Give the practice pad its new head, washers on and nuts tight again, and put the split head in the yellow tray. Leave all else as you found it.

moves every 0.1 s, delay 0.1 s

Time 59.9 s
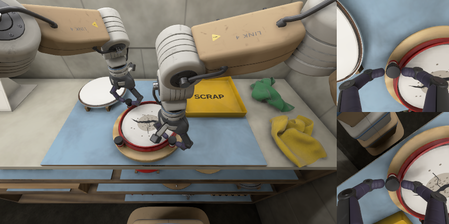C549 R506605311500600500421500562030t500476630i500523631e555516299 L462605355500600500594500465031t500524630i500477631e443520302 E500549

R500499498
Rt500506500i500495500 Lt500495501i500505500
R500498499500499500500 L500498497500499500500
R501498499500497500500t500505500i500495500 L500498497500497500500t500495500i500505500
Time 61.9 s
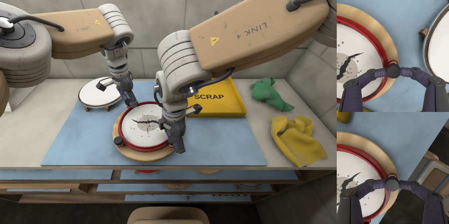C549 R506606310500600500542500409022t500480630i500518630e550505292 L463605355500600500433500574021t500520630i500483631e444525303 E500549

R499498498500440500500e499501500 L499499496500440500500e504503500
R499498497501439500500e500501500 L499499496500440500500e503503500
R499498497500440501500 L499499495500440500500e502503500
R499498497500440500500e500500500 L500498495500440500500e503503500
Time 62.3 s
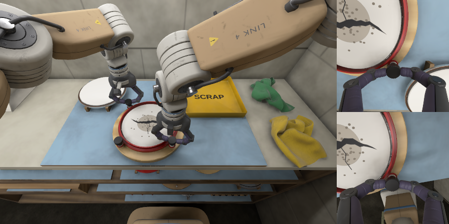C549 R506605310501600500599499487022t500480630i500518630e550505292 L462605355500600500402500483021t500520630i500482631e444525303 E500549

R500497497500440500500e501503503 L500498495500440500500e503502500
R500497498500440500500e501502502 L500497496500440500500e502502500
R500497498500440500500e500500500 L500497497500440500500e502502500
R500497499500444500500 L500497496500444500500
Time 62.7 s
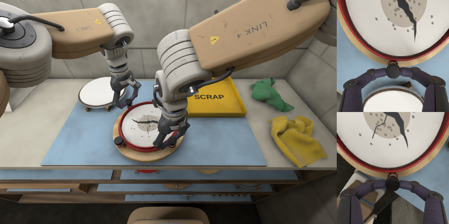C549 R506605310500600500580500561022t500480629i500518630e550504292 L462605355500600500443500418021t500520630i500482631e445525303 E500549

R500497499500464500500e500500500 L500498496500464500500
R501498498500487500500 L500499497
Rt500505497i500491496 Lt500494497i500510495e500498500
R501499499t500503499i500495498 Lt500496498i500506497
